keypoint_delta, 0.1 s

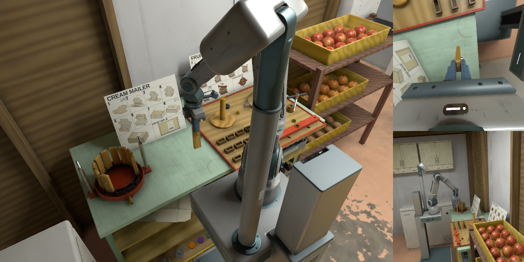R -39 772 872, 1 100 0, 40 0 -92, 11. Base. Camera 1005, -3 67 74, 100 5 0

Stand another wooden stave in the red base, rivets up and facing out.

R441492470503500490493500509 B500500500
